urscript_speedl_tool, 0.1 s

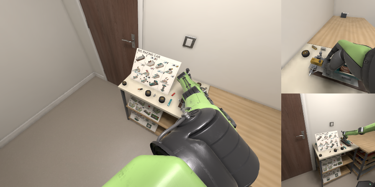R 448 678 589, 25 86 45, 85 3 -53, 7, tips 14 31 125, 16 62 126, 6 44 74, -10 40 66. Base. Head -38 52. Camera 762, 0 79 62, 100 0 0

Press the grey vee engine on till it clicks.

speedl(in_tool([0.063, 0.001, -0.095, -0.22, 0.04, -0.02]), a=5)
rq_move(199)
set_thumb([0.006, -0.098, -0.005])
set_index([-0.004, 0.102, -0.005])
set_middle([0.000, 0.000, 0.000])
set_ring([0.000, 0.000, 0.000])
set_base([0.000, 0.000, 0.00])
set_head([0.00, 0.00])
